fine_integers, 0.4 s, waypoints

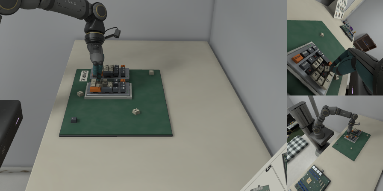R 435 195 63, -2 -2 -100, 4 -100 1, 0, tips 12 33 104, 14 43 105, 6 37 60. Base. Camera 520 -911 607, 5 87 -48, 100 -4 3
43540,19494,6281,31261,648,-320,0,1225,3294,10409,1406,4262,10506,563,3653,5980,0,0,0

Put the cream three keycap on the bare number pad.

44059,20057,5880,28449,6935,-3676,873,1241,2403,10410,1304,5380,10504,563,3656,6108,0,-18,1
